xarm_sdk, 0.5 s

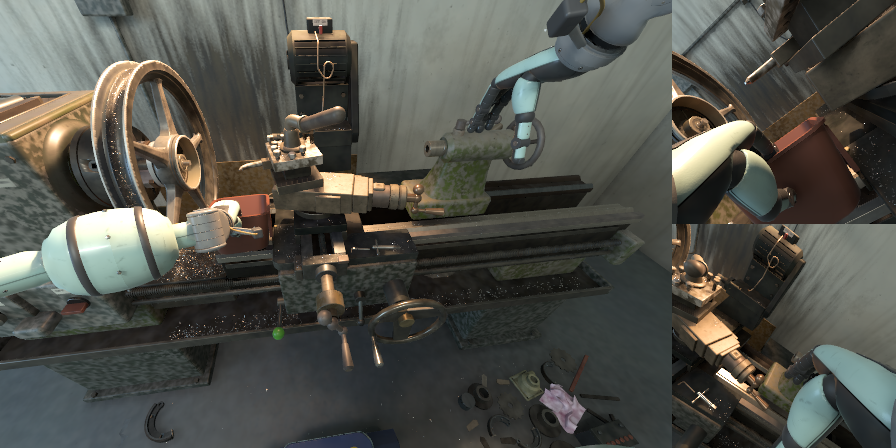R 500 -320 348, 0 0 -100, 100 0 0, 96, tips 15 -12 123, 21 106 124, 4 106 125, -13 107 122. L 655 177 66, 34 8 -94, -94 -8 -34, 2, tips 16 -37 123, 20 -55 123, 4 -52 125, -12 -54 122. Camera 132 -11 517, 75 -10 -66, -13 -99 0
right.set_servo_cartesian([499.5, -320.0, 347.5, -180.0, 0.1, 89.9])
right.set_gripper_position(850)
right.move_thumb(15.0, -12.0, 123.1)
right.move_index(21.1, 105.7, 124.2)
right.move_middle(4.0, 106.3, 125.3)
right.move_ring(-12.5, 106.7, 121.6)
left.set_servo_cartesian([655.2, 177.0, 65.5, -160.0, 2.5, -84.1])
left.set_gripper_position(16)
left.move_thumb(15.7, -36.9, 122.9)
left.move_index(20.5, -55.1, 123.3)
left.move_middle(4.2, -52.2, 124.6)
left.move_ring(-12.4, -53.8, 121.6)

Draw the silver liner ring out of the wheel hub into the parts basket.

right.set_servo_cartesian([499.4, -319.9, 347.6, -180.0, 0.1, 89.9])
left.set_servo_cartesian([656.0, 177.2, 67.7, -159.5, 2.5, -84.0])
left.set_gripper_position(0)
left.move_thumb(17.7, -54.9, 115.7)
left.move_index(20.1, -50.2, 121.2)
left.move_middle(4.6, -45.6, 121.3)
left.move_ring(-12.0, -50.4, 120.0)
